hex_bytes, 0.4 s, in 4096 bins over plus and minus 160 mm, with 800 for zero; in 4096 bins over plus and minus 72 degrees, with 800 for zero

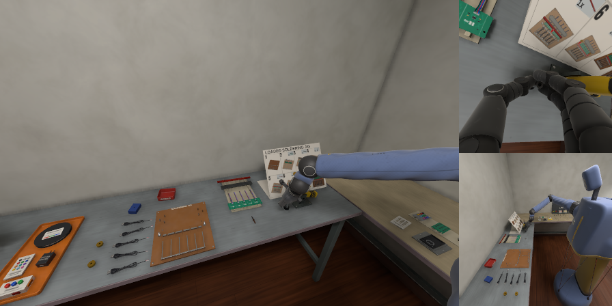R 316 664 711, 8 84 53, 83 -36 44, 0, tips 0 -11 177, 15 5 175, -15 16 180. Base. Head -16 27. Camera 1523, 0 46 89, 100 0 0

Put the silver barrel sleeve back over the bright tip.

9479B157A7EE7EF82FFFF800800800800800800800800800800800800800800
